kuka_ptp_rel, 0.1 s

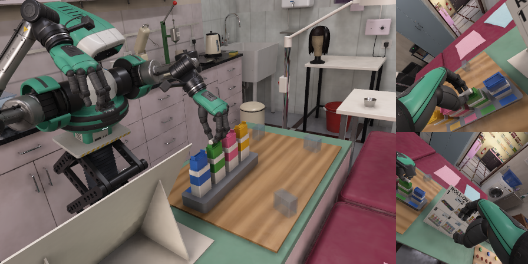R joints 113 57 -51 99 77 -107 35, 522 -281 359, 1 0 -100, 100 -1 1, 38, tips 15 20 125, 24 73 125, 6 73 126, -10 41 66, -21 39 59. L joints 116 14 -88 72 67 -78 60, 662 -12 186, 2 0 -100, -100 -1 -2, 8, tips 15 -35 124, 24 -58 125, 6 -58 125, -10 -43 56, -22 -42 51. Torso joints 161. Base. Camera 1114 -637 546, -58 71 -40, 79 60 -9

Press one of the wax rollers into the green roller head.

R: GRIP(37.5)
L: PTP_REL {A1 -0.29, A2 0.04, A3 -0.11, A4 0.10, A5 -0.25, A6 0.22, A7 0.15}
L: GRIP(0.0)
